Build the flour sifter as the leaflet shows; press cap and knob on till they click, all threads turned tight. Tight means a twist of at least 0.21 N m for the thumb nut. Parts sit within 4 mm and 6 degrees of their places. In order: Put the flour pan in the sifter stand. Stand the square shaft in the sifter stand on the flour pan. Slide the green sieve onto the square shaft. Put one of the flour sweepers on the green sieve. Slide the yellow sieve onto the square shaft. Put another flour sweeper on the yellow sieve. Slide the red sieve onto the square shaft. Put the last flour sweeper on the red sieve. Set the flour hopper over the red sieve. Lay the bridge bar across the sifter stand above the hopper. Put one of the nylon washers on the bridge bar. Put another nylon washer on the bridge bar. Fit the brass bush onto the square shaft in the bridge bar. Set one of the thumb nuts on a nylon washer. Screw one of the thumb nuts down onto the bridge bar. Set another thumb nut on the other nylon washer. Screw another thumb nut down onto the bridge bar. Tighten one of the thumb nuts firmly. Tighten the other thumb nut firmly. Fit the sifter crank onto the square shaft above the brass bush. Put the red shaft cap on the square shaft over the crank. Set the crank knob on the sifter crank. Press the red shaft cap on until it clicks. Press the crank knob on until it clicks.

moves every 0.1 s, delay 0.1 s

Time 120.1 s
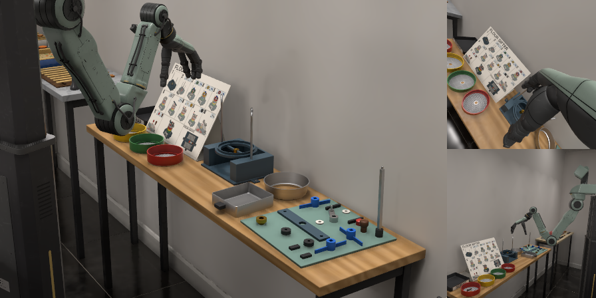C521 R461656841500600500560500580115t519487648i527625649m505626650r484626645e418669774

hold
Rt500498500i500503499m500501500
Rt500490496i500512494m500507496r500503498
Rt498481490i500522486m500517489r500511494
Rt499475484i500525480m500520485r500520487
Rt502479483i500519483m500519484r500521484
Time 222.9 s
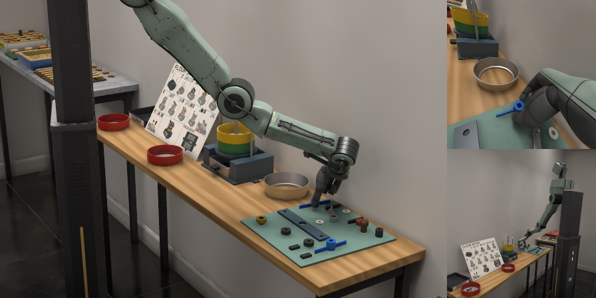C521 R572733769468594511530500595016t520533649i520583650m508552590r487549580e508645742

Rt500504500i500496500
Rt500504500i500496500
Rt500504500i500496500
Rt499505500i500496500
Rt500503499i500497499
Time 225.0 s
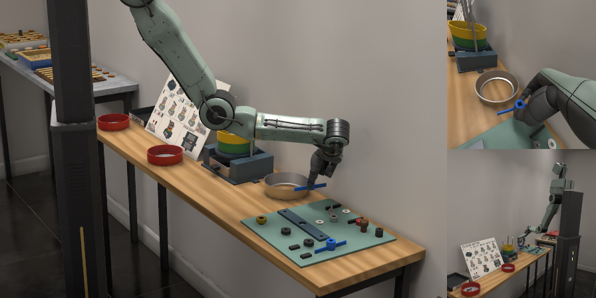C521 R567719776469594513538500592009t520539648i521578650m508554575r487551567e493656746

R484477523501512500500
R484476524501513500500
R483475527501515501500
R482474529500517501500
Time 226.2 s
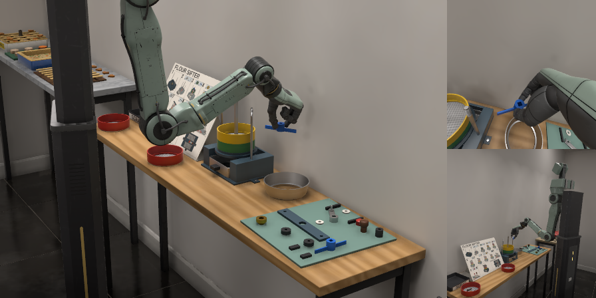C521 R544684817490594532595500530009t520539648i521578650m508554575r487551567e451668754

R481477531500519500500
R480478530500518500500
R478478530500517501500
R476478529500516501500
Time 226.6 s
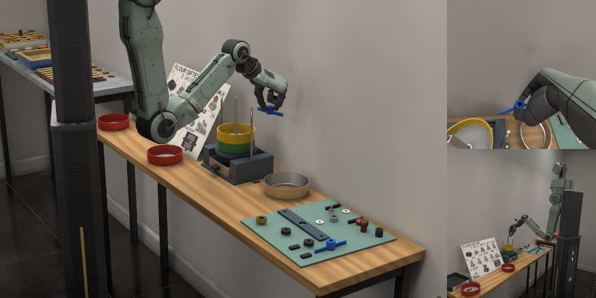C521 R536674830499594533600500503009t520539648i521578650m508554575r487551567e452668758

R473477529500515500500
R467478528500514500500
R464480527500512501500
R461485521500508501500
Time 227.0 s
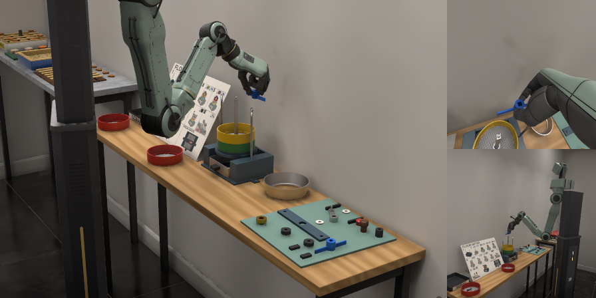C521 R522664843507594533598499481009t520539648i521578650m508554575r487551567e453667768

R463492515500504501500
R475503507
R489511502
R497510500
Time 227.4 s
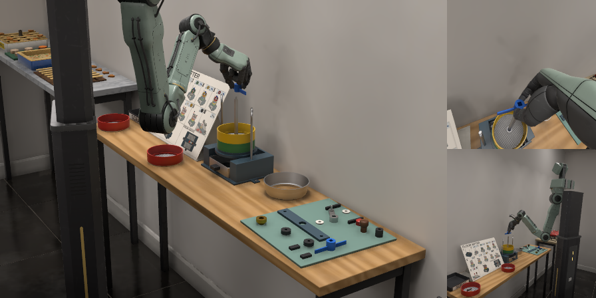C521 R511665847509594533597499477009t520539648i521578650m508554575r487551567e451667769

R500504500
hold
hold
hold
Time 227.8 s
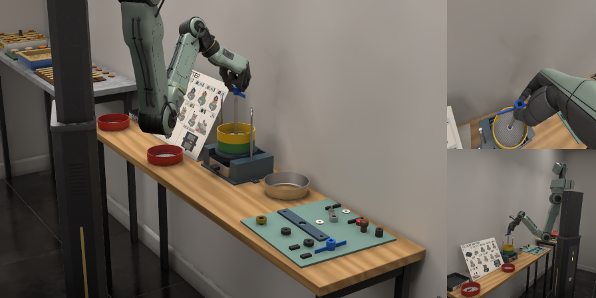C521 R511666847508594533597500478009t520539648i521578650m508554575r487551567e450667768

hold
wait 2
R499502500499499500500
R498504500499498500500
R498504499
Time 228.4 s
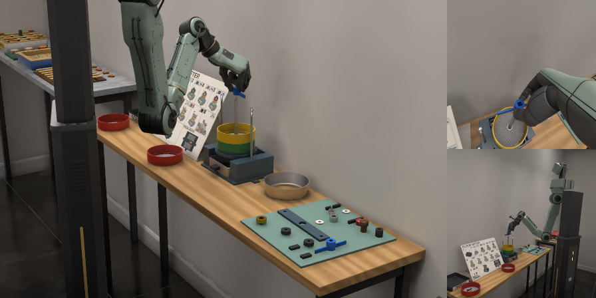C521 R511666847507594532598500479009t520539648i521578650m508554575r487551567e450667768

R499504499500499499500
R499505500
R500505500500499500500
R500504500
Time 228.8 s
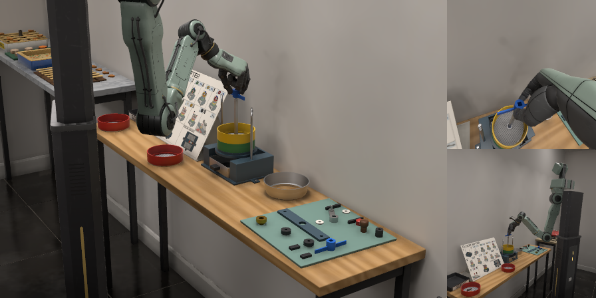C521 R510668847508594532598499480009t520539648i521578650m508554575r487551567e449667766

R500505500
R500505500
R500505500
R500505500
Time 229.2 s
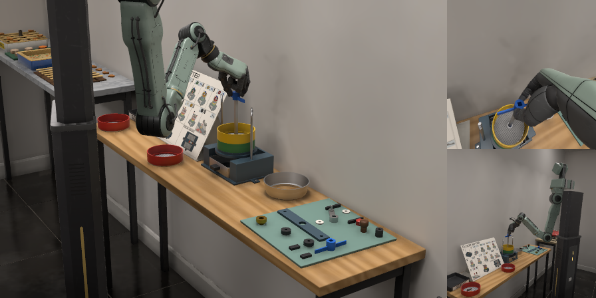C521 R510670847507594532598499481009t520539648i521578650m508554575r487551567e449668765

R500504500
hold
hold
R500502500
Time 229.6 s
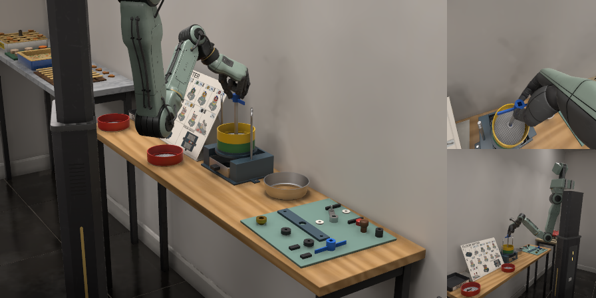C521 R510672847507594532598499481009t520539648i521578650m508554575r487551567e449668764

R500513499500498500500
R500525499500497500500
R500532499500497500500
R500535499501497500500
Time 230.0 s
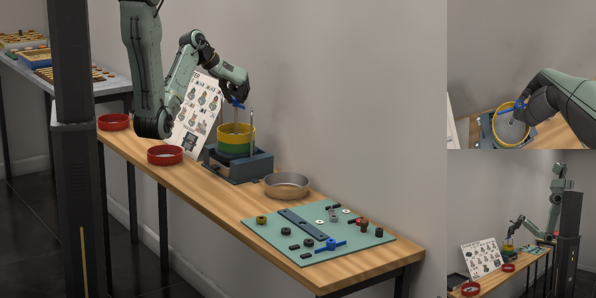C521 R510679847506595532599499484009t520539648i521578650m508554575r487551567e447668759

R500538499501498500500
R501539499
R500537500
R500533500
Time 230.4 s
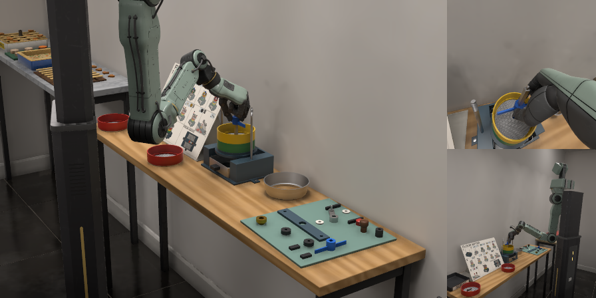C521 R510696846505594533599499486009t520539648i521578650m508554575r487551567e444669752

R500524500
R500514499
R500506499
hold
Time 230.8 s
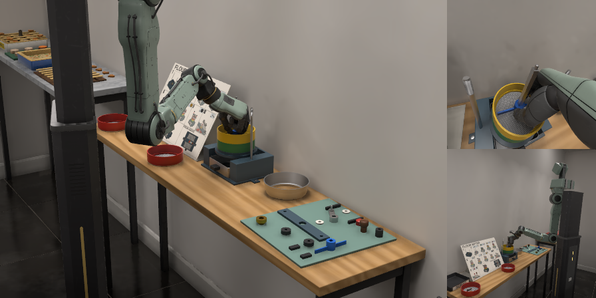C521 R510705846505594533599499486009t520539648i521578650m508554575r487551567e443669750

R500500500
hold
Rt502510497i502489497
Rt501503499i501496499
Rt500499500i500501500
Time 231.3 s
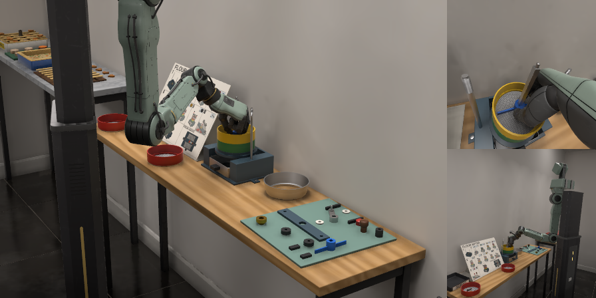C521 R510705846505594533599499486009t520538648i521578650m508554575r487551567e443669750

hold
Ri500501500
Rt500499500i500501500
Rt499497500i499503500
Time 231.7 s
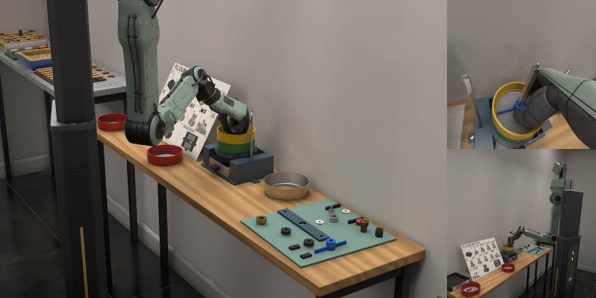C521 R510705846505594533599499486012t520537648i521580650m508554575r487551567e443669750

Rt500492500i499505500m500499504r500499504
Rm500499507r500498507
Rt500495500i500502500m500500507r500498509
R500498500m500500507r500499507
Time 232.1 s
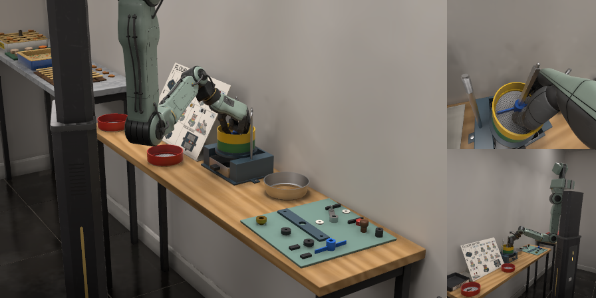C521 R510705846505594533599499486021t520529648i520585650m508553582r487549574e443669750

R500490500i500499500m500500503r500499505
R500481500m500500503
R500476500m500500503r500500502
R500476499
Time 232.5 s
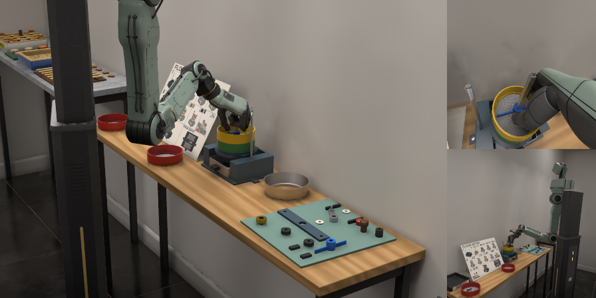C521 R510698846505594533599499486021t520529649i520584650m508553586r487548579e444669751

R499478494m500500503
R495483489
R485491486m500500502
R475498486
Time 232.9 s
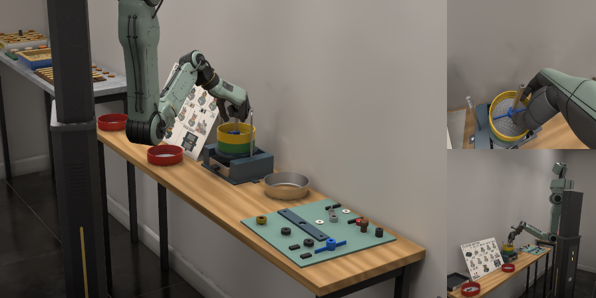C521 R507691842505594533599499486021t520529649i520584650m508553589r487549580e443669749

R473501488
R476501491
R487501496
hold
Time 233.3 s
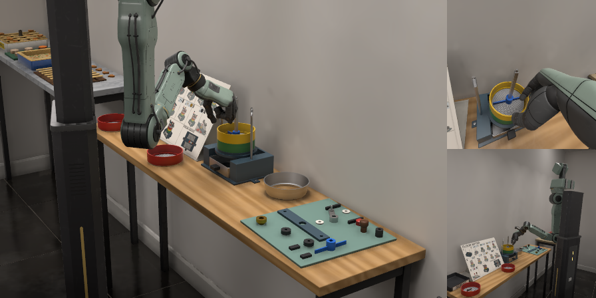C521 R497691838506594533599499486021t520529649i520584650m508552589r487549580e441668742

hold
R500500500
hold
Rt500496501i500506502m499500505r500500501
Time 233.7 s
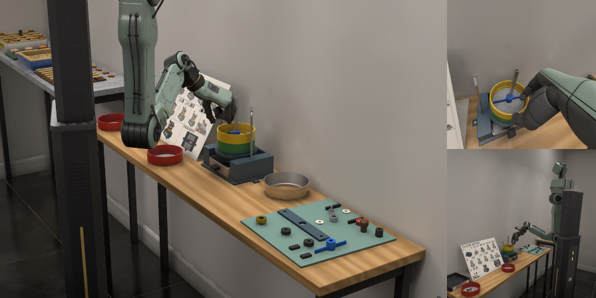C521 R497691838505594533599499486021t520529649i520584650m508552589r487549580e441668742

Rt499483503i500519503m499503523r500498516
Rt500469501i502527501m497527549r498510544
Rt500465498i506531498m496564553r497553562
Rt501475496i507523496m498561534r496574547
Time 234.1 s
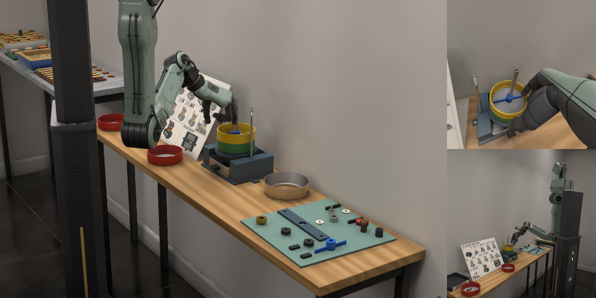C521 R497691838505594533599499486077t519500650i522613652m505578640r485560626e441668742

Rm500545510r499564519
Rm501520500r501528501
Rr501512498
hold
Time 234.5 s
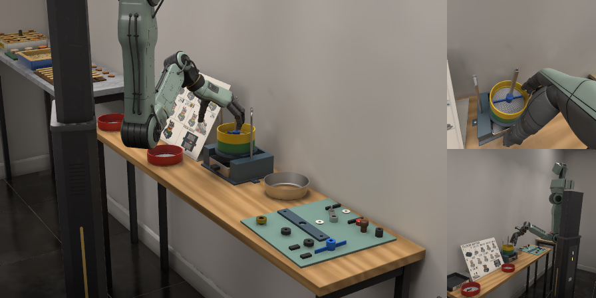C521 R497691838505594533599499486115t520487647i527620651m505625650r484622646e441668742

hold
R487497500499498500500t500507502i500502500m500499500r500498500
R474496499498496499500t500510502i500498500m500495500r500493500
R468500501497495498500t500513501i500494500m500492500r500490500
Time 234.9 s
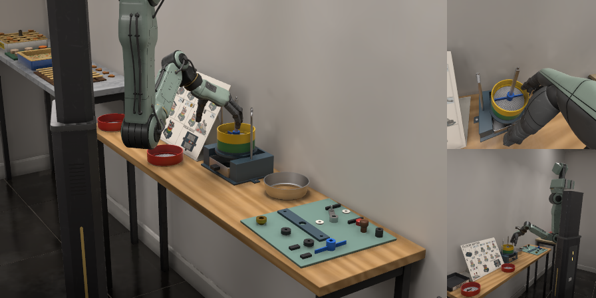C521 R492690838505595532599498489111t520493649i527621650m505624650r484623645e441668741

R467505503497493498500t500512500i500491500m500490500r500489500
R467508506496491498500t499509499i500491499m500489500r500489500
R468511508495490498500t499509500i500491500m500489500r500489500
R469513511495490498500t500509500i501491500m500489500r500489500
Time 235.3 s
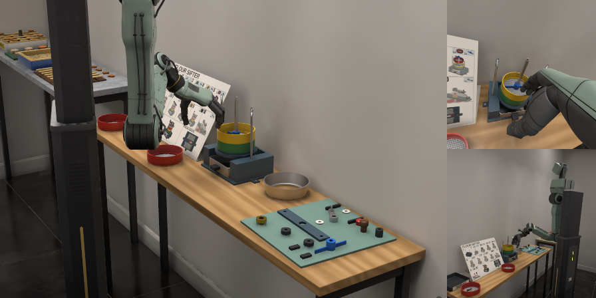C521 R478694841506596526600494501084t519506649i527608650m505610650r484609645e443668739

R470514513495489497500t500511500i501490500m500489500r500490500
R471515515495488496500t500511500i500490500m500489500r500490500
R473516515495488496500t500510500i500490500m500489500r500489500
R474516516495489496500t500509500i500490500m500489500r500489500
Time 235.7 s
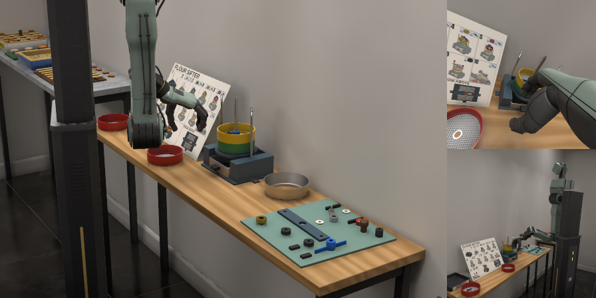C521 R465700847508598520598488519058t519519649i527596650m505597650r484595645e444668742

R473516517495489496500t500508500i500489500m500489500r500489500
R473517517496489496500t500509500i500489500m500489500r500489500
R474517517497489496500t500509500m500489500r500490500
R474518516497489496500t500503500i500494500m500495500r500496500
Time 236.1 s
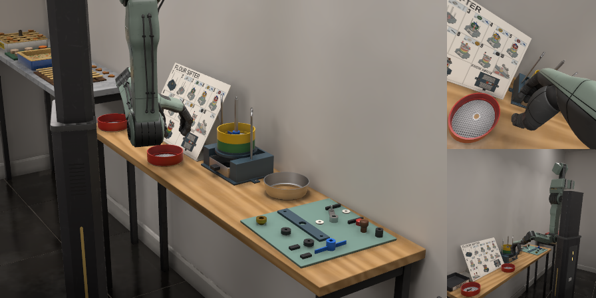C521 R453708854512598515592483535034t519530649i527583650m505583650r484581645e444669749

R474517516497490496500t500503500i500495500m500496500r500497500
R474518515497491496500i500497499
R474518515498492497500t501507498i500495498m500497499
R474518514498493497500t500502500i500499500m500499500
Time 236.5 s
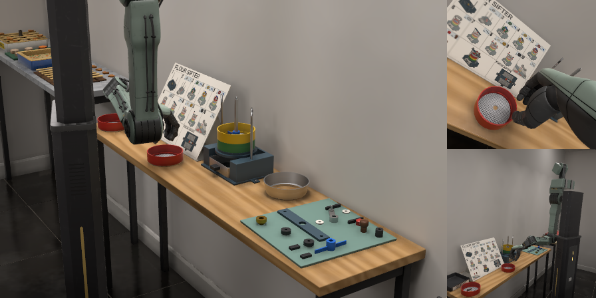C521 R442716861517598512585479548026t520533649i527578649m505579650r484579645e441669755

R474517514499495498500t500504499i500498500m500499499
R476515512500497499500t500507498i500496499m500498499
R480512509t500499500i500501500m500501500
R488507505m500501501
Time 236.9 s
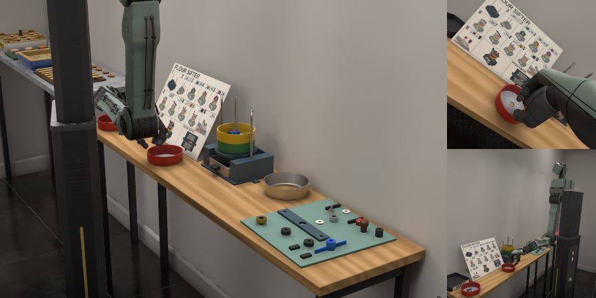C521 R432723866520597512582477553018t520539647i527574649m505577649r484579645e437668763

hold
Rt500498501
hold
hold
